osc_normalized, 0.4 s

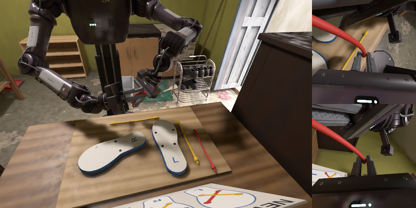R 584 99 209, 35 86 36, -47 -17 87, 12. L 499 89 104, -1 -57 -82, -88 -39 28, 12. Camera 1031 9 511, -75 25 -61, 29 96 3

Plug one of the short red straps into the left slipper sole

[0.133, 0.054, -0.084, -0.044, 0.442, 0.046, 1.00, 0.071, 0.067, -0.007, 0.006, -0.057, -0.026, 1.00]
